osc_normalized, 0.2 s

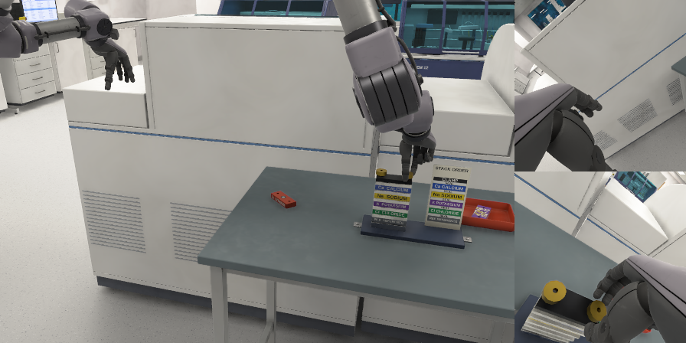R 367 -441 173, 0 0 -100, 98 -20 0, 34, tips 15 22 124, 23 72 125, 5 70 126, -11 40 66, -27 38 59. L 397 395 360, 0 0 -100, -100 0 0, 96, tips 15 12 123, 26 -105 124, 5 -106 125, -16 -106 122, -40 -102 103. Base. Camera -785 -368 628, 89 26 -38, 27 -96 -1

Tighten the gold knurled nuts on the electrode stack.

[0.001, 0.006, -0.002, 0.000, 0.000, 0.000, 0.62, 0.000, 0.038, 0.000, -0.001, -0.022, 0.000, 0.000, -0.019, 0.000, 0.000, 0.000, 0.000, 0.000, 0.000, 0.000, 0.000, 0.000, 0.000, 0.000, 0.000, 0.000, -1.00, 0.000, 0.000, 0.000, 0.000, 0.000, 0.000, 0.000, 0.000, 0.000, 0.000, 0.000, 0.000, 0.000, 0.000, 0.000, 0.000, 0.000, 0.000]
